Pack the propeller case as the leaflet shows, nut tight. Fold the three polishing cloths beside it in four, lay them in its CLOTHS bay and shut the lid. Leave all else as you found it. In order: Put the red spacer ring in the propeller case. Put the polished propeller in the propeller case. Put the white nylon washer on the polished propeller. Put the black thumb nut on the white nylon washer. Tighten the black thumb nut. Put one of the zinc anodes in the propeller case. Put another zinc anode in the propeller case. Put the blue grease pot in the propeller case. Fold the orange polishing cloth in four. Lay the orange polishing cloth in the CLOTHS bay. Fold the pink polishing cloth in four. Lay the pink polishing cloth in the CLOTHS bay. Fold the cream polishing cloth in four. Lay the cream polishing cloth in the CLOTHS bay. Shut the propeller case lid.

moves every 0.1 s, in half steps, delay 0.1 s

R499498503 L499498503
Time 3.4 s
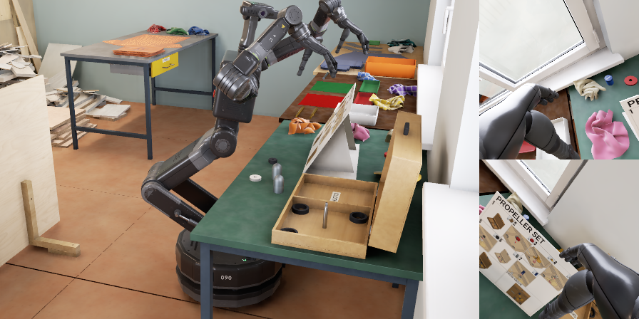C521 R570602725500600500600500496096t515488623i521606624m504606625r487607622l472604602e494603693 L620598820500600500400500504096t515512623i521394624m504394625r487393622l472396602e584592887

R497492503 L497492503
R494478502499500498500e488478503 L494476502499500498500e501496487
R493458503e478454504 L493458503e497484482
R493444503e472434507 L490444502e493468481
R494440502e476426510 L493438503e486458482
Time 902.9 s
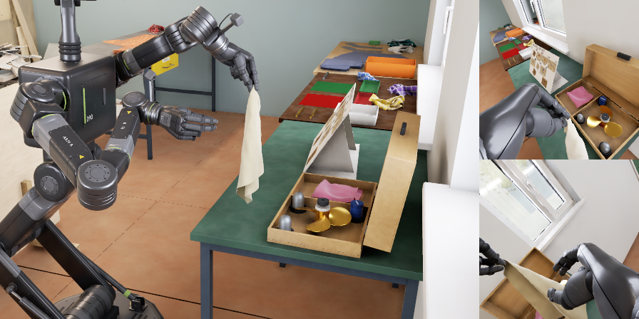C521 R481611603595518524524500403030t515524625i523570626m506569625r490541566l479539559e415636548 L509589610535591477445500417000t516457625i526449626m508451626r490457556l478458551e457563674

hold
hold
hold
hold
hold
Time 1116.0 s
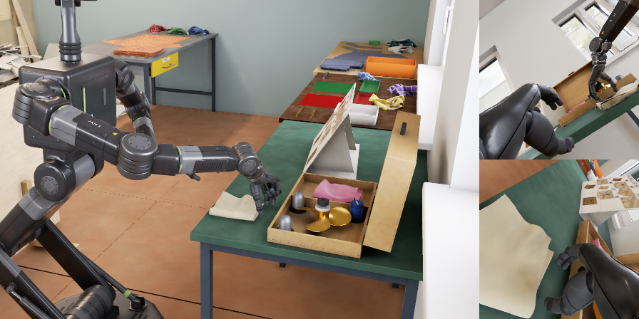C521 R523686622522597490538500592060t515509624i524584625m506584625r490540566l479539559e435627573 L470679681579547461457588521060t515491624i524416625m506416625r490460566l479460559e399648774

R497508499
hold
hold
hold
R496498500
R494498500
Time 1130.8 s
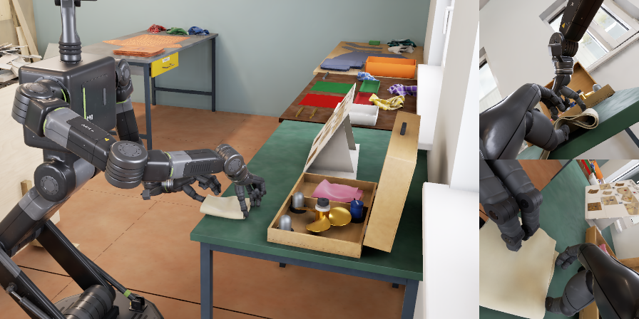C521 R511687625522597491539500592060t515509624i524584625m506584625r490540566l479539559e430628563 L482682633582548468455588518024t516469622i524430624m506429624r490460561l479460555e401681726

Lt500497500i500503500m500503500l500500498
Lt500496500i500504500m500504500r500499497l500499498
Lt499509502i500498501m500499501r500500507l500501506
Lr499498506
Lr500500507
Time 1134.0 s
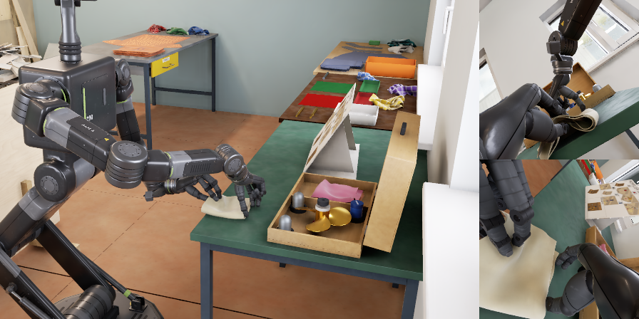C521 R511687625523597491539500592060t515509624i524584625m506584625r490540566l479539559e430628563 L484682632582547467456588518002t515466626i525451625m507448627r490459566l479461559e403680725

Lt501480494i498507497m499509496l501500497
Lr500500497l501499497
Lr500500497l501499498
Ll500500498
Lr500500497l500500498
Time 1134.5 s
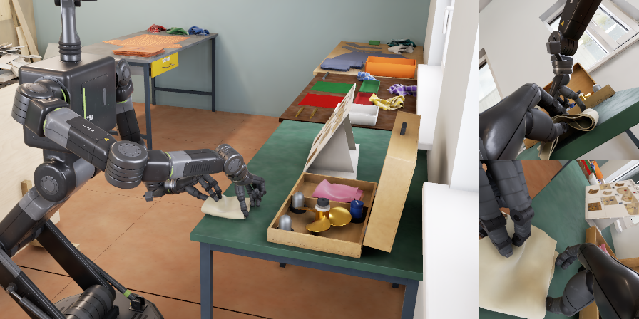C521 R511687625523597491539500592060t515509624i524584625m506584625r490540566l479539559e430628563 L484682632582547467456588518001t515465626i525450625m506448627r490459562l479460556e403680725

Ll500500498
Lr500500497l500499498
Re507474497 Ll500499498
Re513454495 Lr499499498l500499498
Re516444496 Lr499499498
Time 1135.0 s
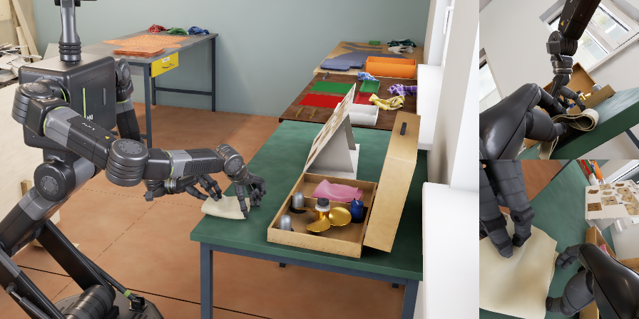C521 R511687625523597491539500592060t515509624i524584625m506584625r490540566l479539559e431627563 L484682632582547467456588518001t515465626i525450625m506448627r491460558l479459553e403680725

Re515448500 L498500501l500499499
Re515448505 Lr500499499
Re514448507 Lr500498499
Re513452510
Re511454513
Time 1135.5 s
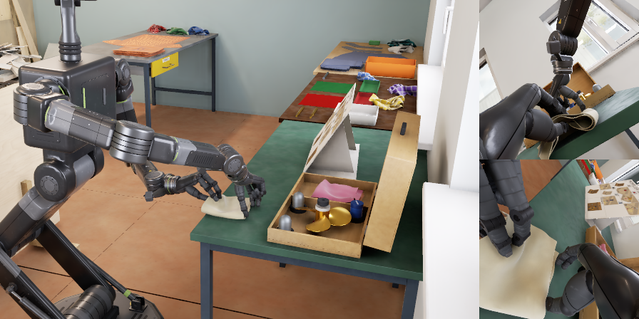C521 R511687625523597491539500592060t515509624i524584625m506584625r490540566l479539559e434613563 L484683632582547467456588518001t515465626i525450625m506448627r490458556l478458551e403680725

Re514456518
Re512458519
Re510464520
R503490497502500499500
R508480493504500499500
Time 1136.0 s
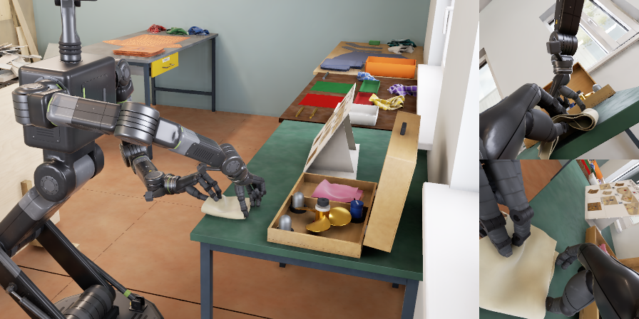C521 R511687625522597491539500592060t515509624i524584625m506584625r490540566l479539559e437603567 L484683632582547467456588518001t515465626i525450625m506448627r490457556l478458551e403680725

R509466484508498499500
R503454475515496500500
R494446468523496499500
R482444464529496497500
R474442461531498496500
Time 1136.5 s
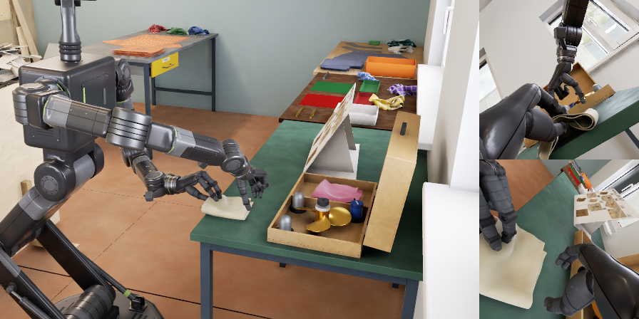C521 R512678620523597504537488592060t515509624i524584625m506584625r490540566l479539559e434604560 L484683632582547467456588518001t515465626i525450625m506448627r490457556l478458551e403680725

R468442457533498496500
R464446458530502495500
R462452457526510494500
R459456456521518494500
R455460456517524495500
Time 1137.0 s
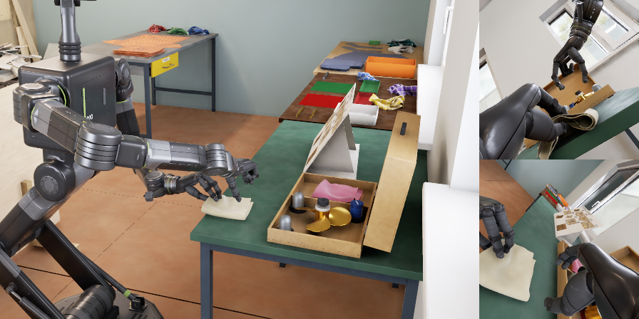C521 R504664610529592526539464585060t515509624i524584625m506584625r490540566l479539559e419609542 L484683632582547467456588518001t515465626i525450625m506448627r490457556l478458551e403680725

R452462454517528493500
R454462454515528494500
R454464454515528494500
R455464456515528494500
R455466457516528496500
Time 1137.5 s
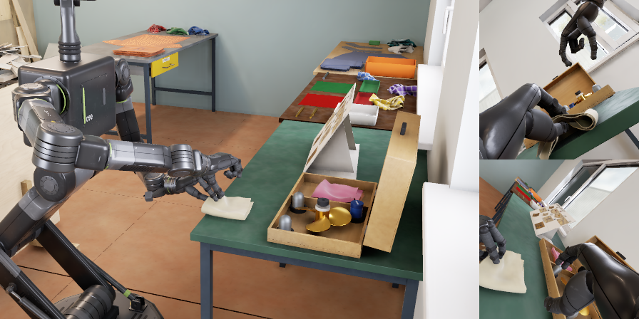C521 R493655598541586530555450567060t515509624i524584625m506584625r490540566l479539559e401604528 L484683632582547467457588518001t515465626i525450625m506448627r490457556l478458551e403680725

R457466461516528498500
R456468466518526502500
R459470471520524507500
R461474477521520511500
R462476481523520515500
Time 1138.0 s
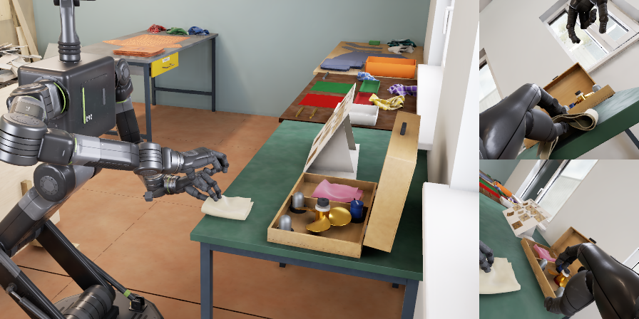C521 R483647589547582533569442544060t515509624i524584625m506584625r490540566l479539559e384598521 L484683632582547467457588518001t515465626i525450625m506448627r490457556l478458551e403680725

R463478482524518516500
R463478482524518518500
R463480482524518518500
R463478482524518516500
R463478482524518516500
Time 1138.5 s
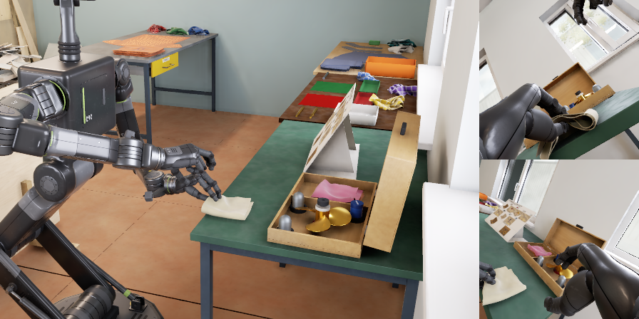C521 R473642584542580543582446520060t515509624i524584625m506584625r490540566l479539559e372592519 L484683632582547467457588518001t515465626i525450625m506448627r490457556l478458551e403680725

R461478483524518518500
R468480485521516515500
R477486490515512511500
R483490494513508510500
R484490493512508508500
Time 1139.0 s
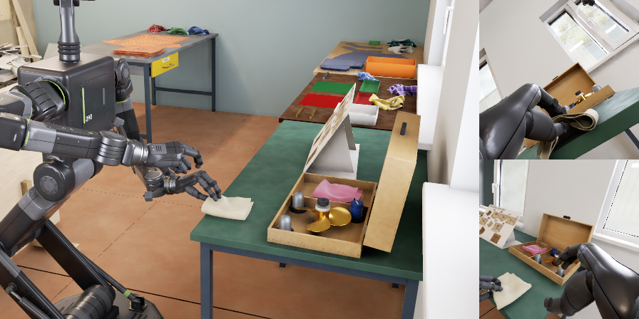C521 R464637581539576552589455499060t515509624i524584625m506584625r490540566l479539559e361588519 L484682632582547467457588518001t515465626i525450625m506448627r490457556l478458551e403680725

R484490493512508508500
R476486488515512511500
R469482486521514515500
R465482488522514517500
R468484489521514515500
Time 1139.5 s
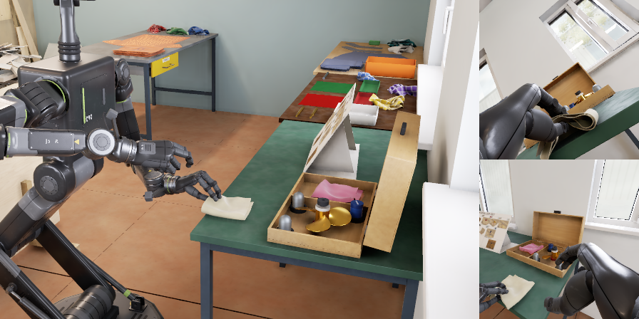C521 R459634578538573557592463486060t515509624i524584625m506584625r490540566l479539559e350596519 L484683632582547467457588518001t515465626i525450625m506448627r490457556l478458551e403680725

R476486492515512511500
R484490493512508508500
R493494498e488510503
hold
hold
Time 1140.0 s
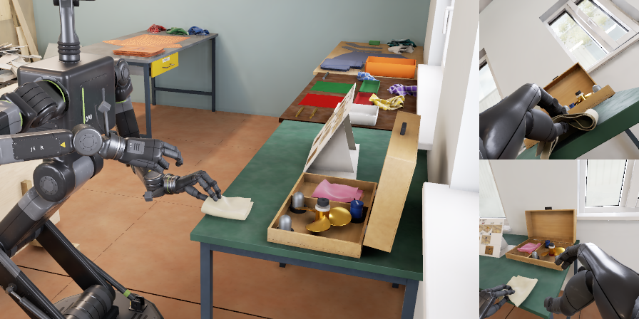C521 R453631576537568563593474474060t515509624i524584625m506584625r490540566l479539559e341606521 L484682632582547467457588518001t515465626i525450625m506448627r490457556l478458551e403680725

R503498501
hold
hold
L503492507499502498500t502479493i496508497m499510495
L504484516499504498500i496509497
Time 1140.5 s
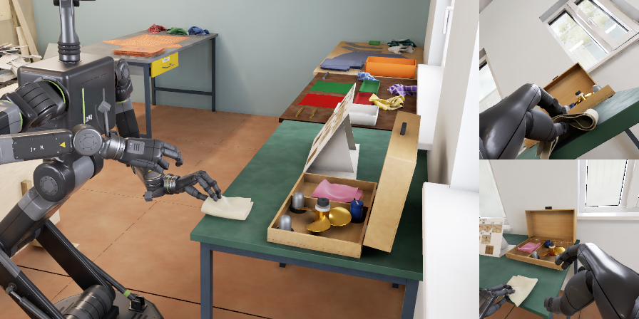C521 R453631576537568563593474474060t515509624i524584625m506584625r490540566l479539559e340606521 L484682632582547467457588518001t515465626i525450625m506448627r490457556l478458551e403680725

L506476526499508496500
L507472529497510497500
L507472534497514497500
L508474536497514497500
L509478539499516496500
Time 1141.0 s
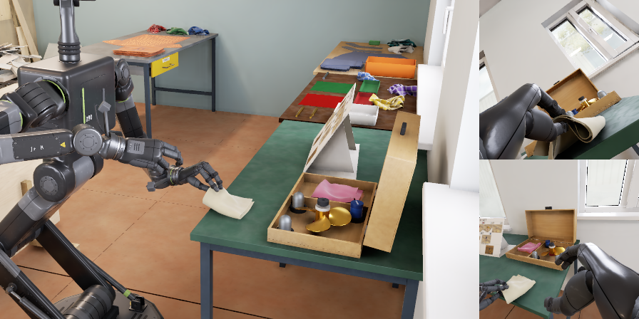C521 R453631576537568563593474474060t515509624i524584625m506584625r490540566l479539559e340606521 L485676638580544459461590520000t515465626i524451625m507448627r490457556l478458551e406678734

L510480541499516496500
L510482541499516496500
L510482541497516497500
L512484542497516497500
L513486544497516499500
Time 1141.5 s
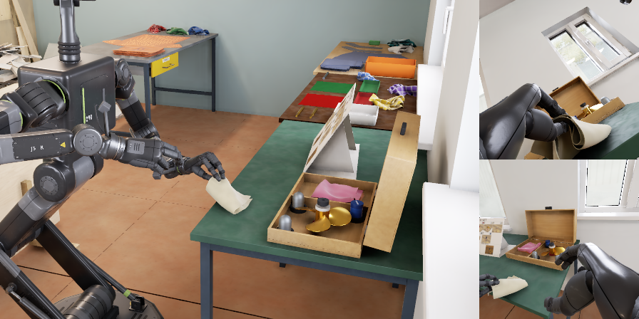C521 R453631576537568563593474474060t515509624i524584625m506584625r490540566l479539559e340606521 L486672647576541449466591523000t515465626i524451625m507448627r490457556l478458551e410670749

L515488544499518498500
L515488544499518498500
L515488544499518498500
L514488540497516499500
L512486532501512502500
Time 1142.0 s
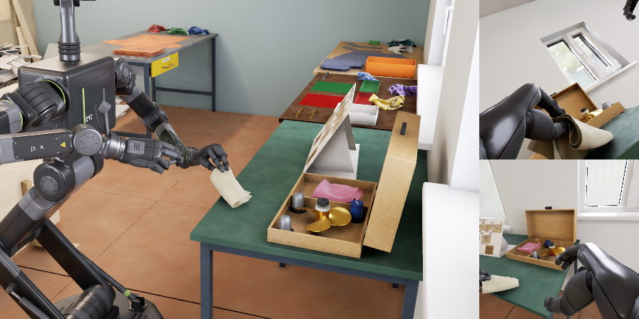C521 R453631576537568563593474474060t515509624i524584625m506584625r490540566l479539559e340606521 L489668658567539437472592527000t515465626i524451625m507448627r490457556l478458551e417657762

L510482524504508505500
L510478515508504510500
L507476508511502513500
L504474500514498514500
L503472497514498514500
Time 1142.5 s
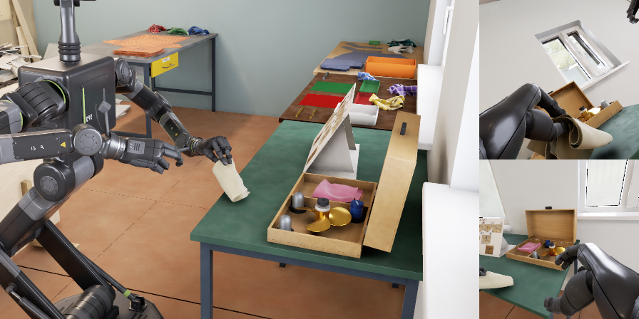C521 R453631576537568563593474474060t515509624i524584625m506584625r490540566l479539559e340606521 L491664662561547436467588534000t515465626i524451625m507448627r490457556l478458551e420648769

L503472492515498516500
L503472492515498516500
L504474494515496516500
L505474496515496516500
L505474496516496518500
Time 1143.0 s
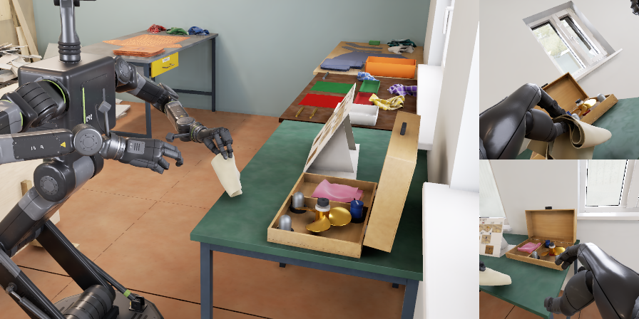C521 R453631576537568563593474474060t515509624i524584625m506584625r490540566l479539559e340606521 L492658661555562444455578543000t515465626i524451625m507448627r490457556l478458551e426640771

L505474496517496517500
L505474496517496517500
L505474496516498518500
L505474496516498518500
L504474494516496518500
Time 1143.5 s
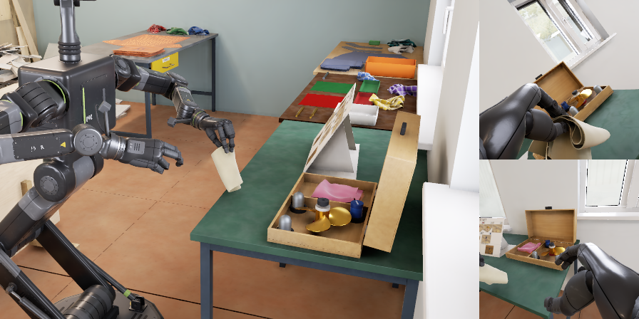C521 R453631576537568563593474474060t515509624i524584625m506584625r490540566l479539559e340606521 L493652660547576456444564552000t515465626i524451625m507448627r490457556l478458551e437628771

L504474494515496516500
L504474494515496516500
L504476494513494516500
L503478492513492516500
L505482491511492517500
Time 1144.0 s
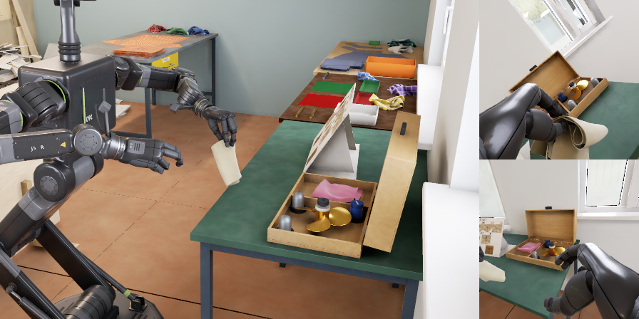C521 R453631576537568563593474474060t515509624i524584625m506584625r490540566l479539559e340606521 L493646659537587468434549556000t515465626i524451625m507448627r490457556l478458551e445621767

L506480493511490517500
L507482495511490517500
L504482494511490517500e533478470
L504482494509490518500
L504480494509488518500
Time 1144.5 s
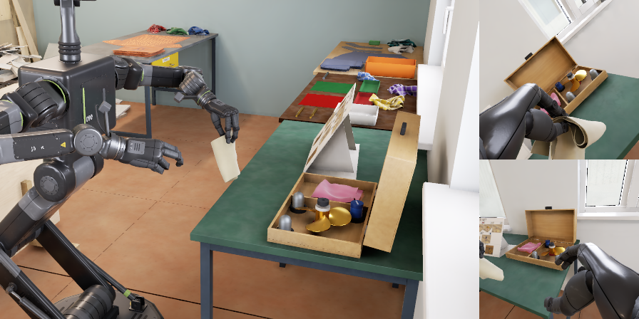C521 R453631576537568563593474474060t515509624i524584625m506584625r490540566l479539559e340606521 L494642658526594479423533554000t515465626i524451625m507448627r490457556l478458551e453617760

L504482494511488517500
L503482492510490515500
L506482493510490515500
L507482495511490517500
L504482494511488517500
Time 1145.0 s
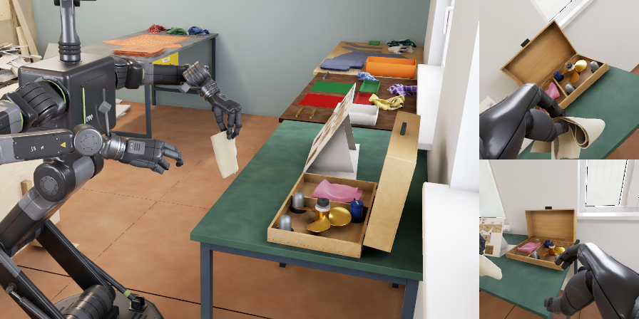C521 R453631576537568563593474474060t515509624i524584625m506584625r490540566l479539559e340606521 L494639656515598488415519549000t515465626i524451625m507448627r490457556l478458551e460613752

L504482494511488517500
L504484494510490515500
L507484495510490515500
L505486496508490516500
L505484496508490514500
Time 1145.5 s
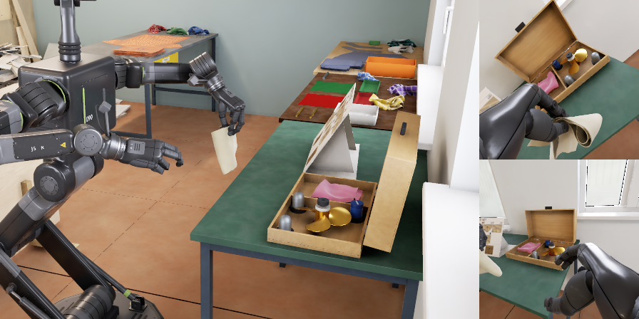C521 R453631576537568563593474474060t515509624i524584625m506584625r490540566l479539559e340606521 L495635655499600499409500541000t515465626i524451625m507448627r490457556l478458551e466608743

L503488497506492510500
L502490499505496507500
hold
L501498502501498502500
hold
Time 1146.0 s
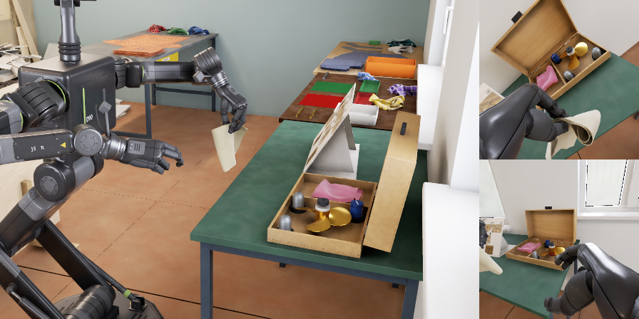C521 R453631575537568563593474474060t515509624i524584625m506584625r490540566l479539559e340606521 L495633654492600503407492537000t515465626i524451625m507448627r490457556l478458551e468606738

L501498502500500500500
L499498503
hold
hold
hold
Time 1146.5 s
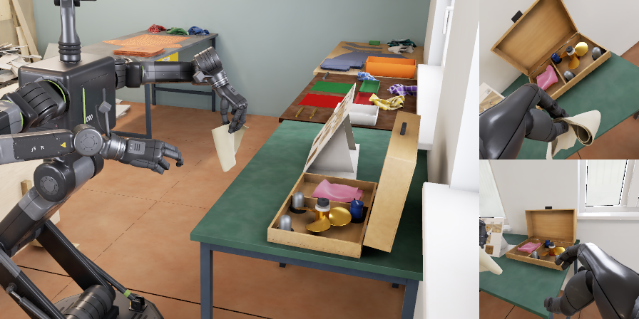C521 R453631576537568563593474474060t515509624i524584625m506584625r490540566l479539559e340606521 L495632654492600503407491537000t515465626i524451625m507448627r490457556l478458551e469606737

hold
hold
hold
hold
hold
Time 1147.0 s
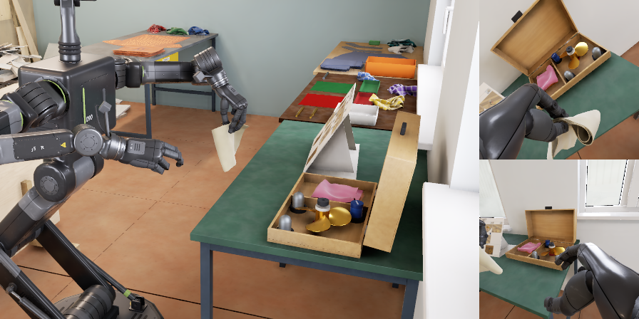C521 R453631576537568563593474474060t515509624i524584625m506584625r490540566l479539559e340606521 L495632654492600503407491537000t515465626i524451625m507448627r490457556l478458551e469606737

B501501500
B509503499
B521507498
B534511496
B545515495
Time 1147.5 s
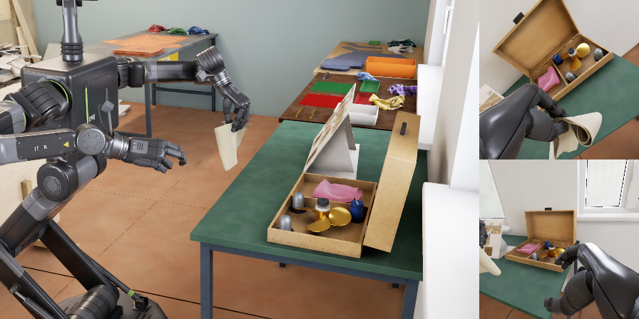C521 R457631576538568563593473474060t515509624i524584625m506584625r490540566l479539559e344606521 L499632654493600503407492537000t515465626i524451625m507448627r490457556l478458551e473606737

B555518494
B560521494
B561521494
B558520494
B554518494
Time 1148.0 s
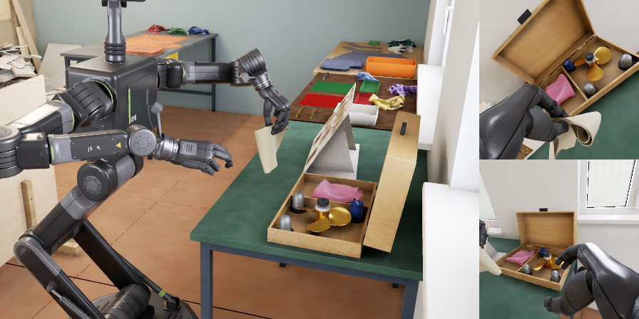C521 R488631575538568562592474472060t515509624i524584625m506584625r490540566l479539559e370606523 L532633653492600503408491539000t515465626i524451625m507448627r490457556l478458551e503606737

B546516495
B535512497
B523508498
B510503499
hold
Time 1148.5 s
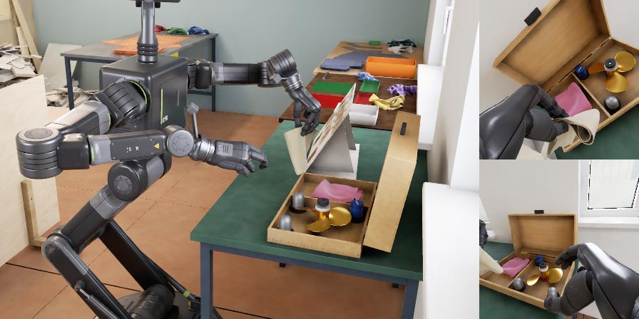C521 R507631575539568562592474471060t515509624i524584625m506584625r490540566l479539559e391607525 L552633652492600503409491540000t515465626i524451625m507448627r490457556l478458551e528606736

hold
hold
hold
hold
hold
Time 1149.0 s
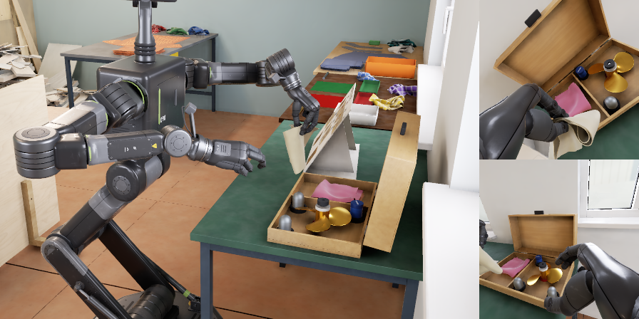C521 R506631575539568562592474471060t515509624i524584625m506584625r490540566l479539559e392606525 L552632651492600503409491540000t515465626i524451625m507448627r490457556l478458551e528606736

hold
hold
hold
hold
hold
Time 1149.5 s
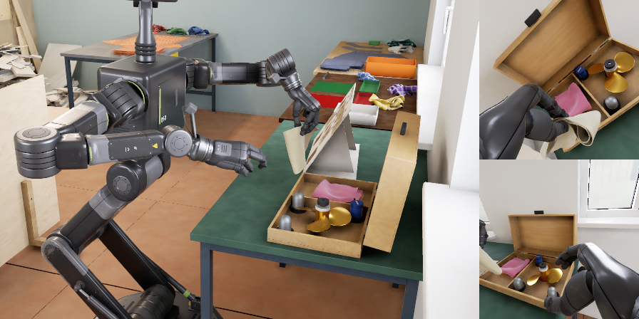C521 R506631575539568562592474471060t515509624i524584625m506584625r490540566l479539559e392606525 L552632651492600503409491540000t515465626i524451625m507448627r490457556l478458551e528606736

hold
hold
hold
hold
hold
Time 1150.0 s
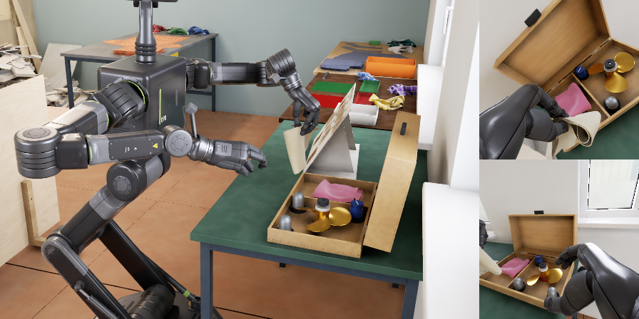C521 R506631575539568562592474471060t515509624i524584625m506584625r490540566l479539559e392606525 L552632651492600503409491540000t515465626i524451625m507448627r490457556l478458551e528606736

hold
hold
hold
hold
hold
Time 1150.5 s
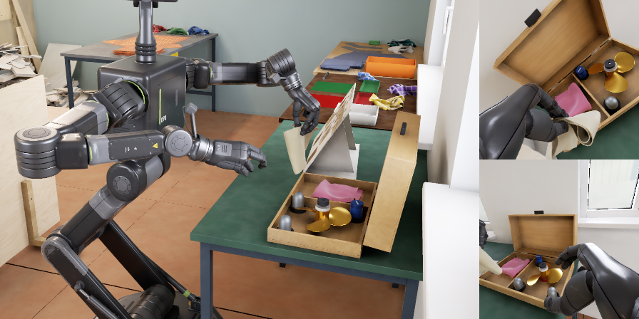C521 R506631575539568562592474471060t515509624i524584625m506584625r490540566l479539559e392606525 L552632651492600503409491540000t515465626i524451625m507448627r490457556l478458551e528606736

hold
hold
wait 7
L501500502
L505502502501500502500
L510504503501502504500
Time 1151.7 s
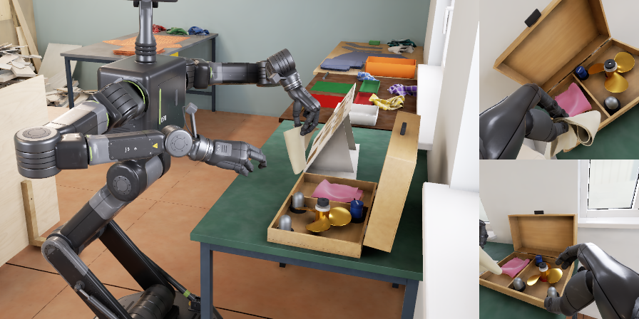C521 R506631575539568562592474471060t515509624i524584625m506584625r490540566l479539559e392606525 L552633651492600503409491540000t515465626i524451625m507448627r490457556l478458551e528606736

L512504502502502506500
L511504500502502506500
L511506500502502506500
L512506502502502506500
L510506503502502506500
